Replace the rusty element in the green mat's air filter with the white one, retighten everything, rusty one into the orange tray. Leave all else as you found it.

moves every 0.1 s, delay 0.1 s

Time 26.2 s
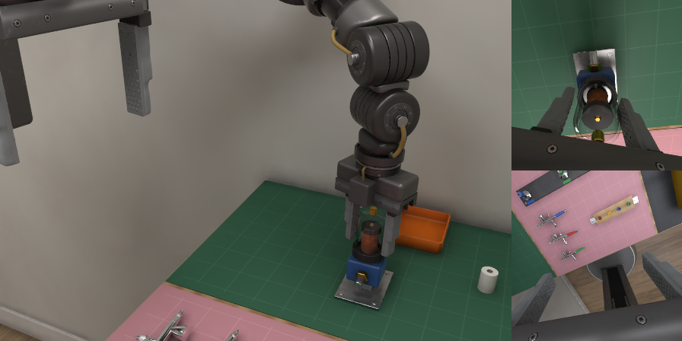C526 R470543344500600500440500420110e406450331 L548621422500600500562500422055e521524469

L500500500500565500500e501491497
L500499499500565500500
L500499500500565500500
L499500500500565500500e500502503
L500499500500565500500
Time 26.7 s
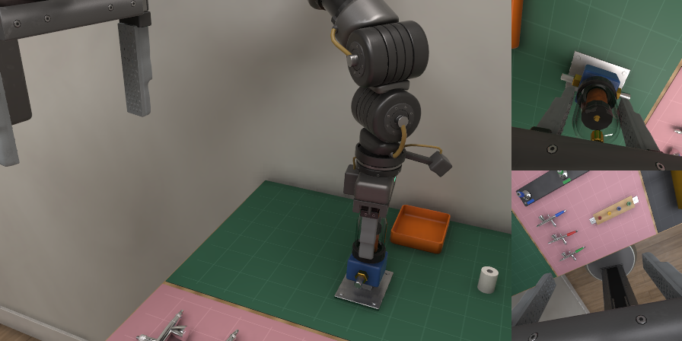C526 R470543344500600500440500420110e406449330 L548621422500600500456500410055e521520467

L500500500500565500500e500503504
L500499500499565500500
L499500500500565500500e500500502
L500499500500565499500
L500500500500566499500
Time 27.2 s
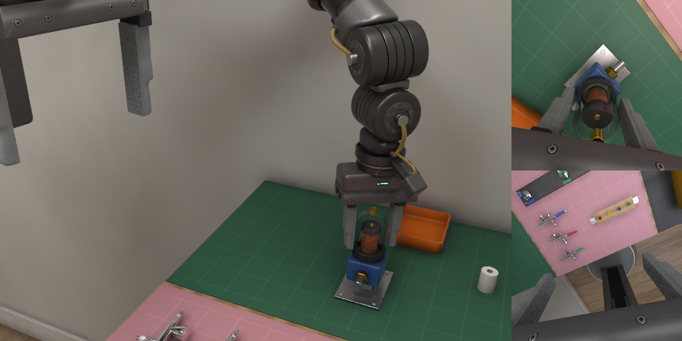C526 R471543344500600500440500420110e406450331 L548621422500600500400500500055e521521468

L500499500500552500500
L500500500500528500500
hold
L500500500
hold
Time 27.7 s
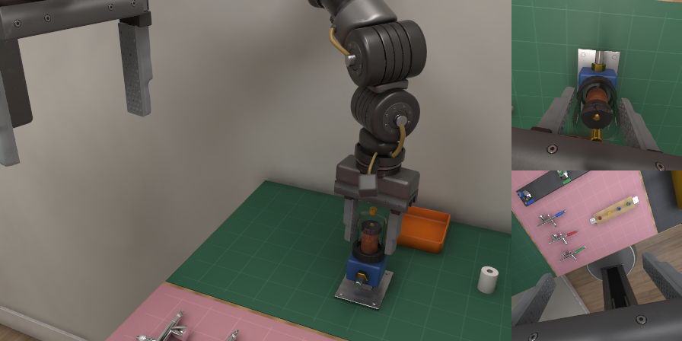C526 R470543344500600500440500420110e406450331 L548621422500600500417500556055e521519467

L499499500500499500478
hold
L500500500500500500500
hold
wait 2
L500500500500496500500
